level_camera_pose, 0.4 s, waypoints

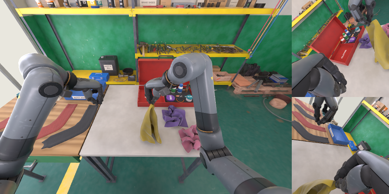R 30 338 346, 0 100 0, -70 0 71, 0, tips 16 45 123, 24 55 125, 6 48 124, -14 42 56. L -213 337 342, -1 100 0, -58 -1 -81, 0, tips 16 -42 123, 24 -53 125, 6 -50 124, -13 -41 62. Base. Head 0 42. Camera 1461, 0 67 74, 100 0 0
R508584337500600500430500571000t500500500i500500500m500500500r500500500 L447584336499600500442499419000t500500500i500500500m500500500r500500500 B500500500 E500500

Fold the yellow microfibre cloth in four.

R507584337t504524489i499486494m500489493 L447585336t500498499i500501499m500501500 E499500
